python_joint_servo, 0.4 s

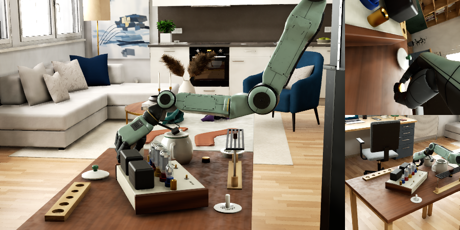R joints 42 18 75 22 -51 -75, 600 -402 45, 13 -49 -86, 97 26 0, 11, tips 20 35 149, 21 78 150, 8 52 81, -13 49 72. Torso joints 694. Base. Camera 1220 1371 548, -41 -89 -18, -91 42 -1
arm.servo_j([0.733, 0.314, 1.304, 0.377, -0.882, -1.306])
arm.gripper.move(0.011)
arm.move_thumb(0.020, 0.035, 0.149)
arm.move_index(0.021, 0.078, 0.150)
arm.move_middle(0.008, 0.052, 0.081)
arm.move_ring(-0.013, 0.049, 0.072)
torso.move(0.694)
base.move(0.000, 0.000, 0.000)

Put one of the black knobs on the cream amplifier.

arm.servo_j([0.769, 0.272, 1.562, 0.437, -1.144, -1.368])
arm.gripper.move(0.000)
arm.move_thumb(0.021, 0.044, 0.147)
arm.move_index(0.022, 0.068, 0.148)
arm.move_middle(0.008, 0.052, 0.077)
arm.move_ring(-0.013, 0.050, 0.068)
